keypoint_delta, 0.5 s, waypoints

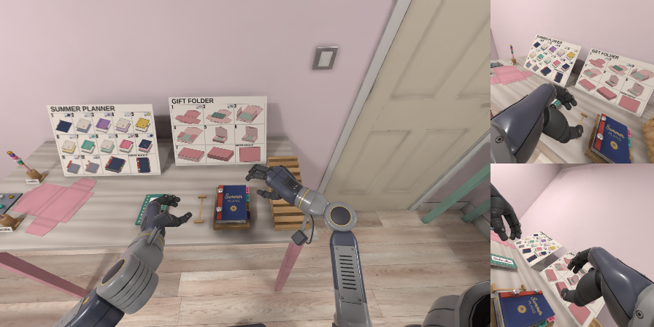R 32 460 376, -59 64 49, -49 -77 41, 40, tips 15 19 125, 24 74 126, 6 74 125, -10 40 66, -21 39 60. L -178 479 305, 43 65 63, 75 13 -65, 40, tips 15 -19 125, 24 -74 125, 6 -74 125, -10 -40 66, -22 -39 60. Base. Camera 662, 0 70 71, 100 0 0

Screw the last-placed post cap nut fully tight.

done
